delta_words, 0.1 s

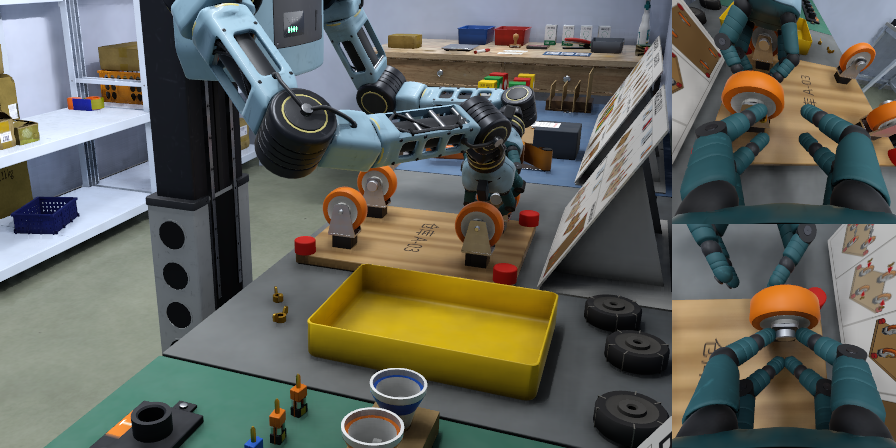R 273 396 1199, 25 77 59, 92 -1 -38, 19, tips 18 -16 132, 19 20 131, -19 8 132, -19 -6 132. L 273 381 1290, -44 49 -75, -90 -21 38, 34, tips 18 25 131, 19 -25 131, -19 -25 131, -19 25 131. Base. Camera 1316, 0 34 94, 100 1 0

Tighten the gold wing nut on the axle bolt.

R right 1 down 1 away 1 tipaway 0 close 10t500509496i500488495m500487493r500514493 L right 1 close 1t500500500i500500500m500500500r500500500 B500500500
